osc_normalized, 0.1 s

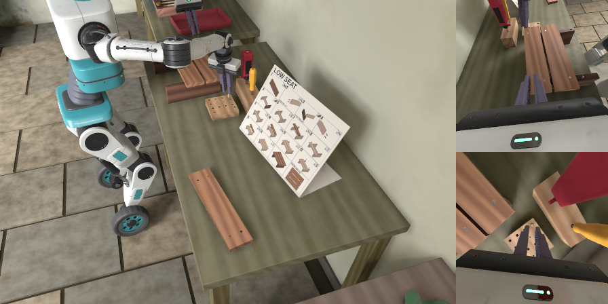R 525 -282 79, 14 10 -99, 58 -81 0, 16. L 542 101 169, -6 -70 -71, -100 8 0, 9. Base. Camera -66 -1475 998, 32 64 -70, 90 -44 0

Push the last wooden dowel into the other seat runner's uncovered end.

[0.011, 0.008, -0.022, 0.000, 0.000, 0.000, 0.75, 0.000, 0.000, 0.000, 0.000, 0.000, 0.000, 0.85, 0.000, 0.000, 0.000]
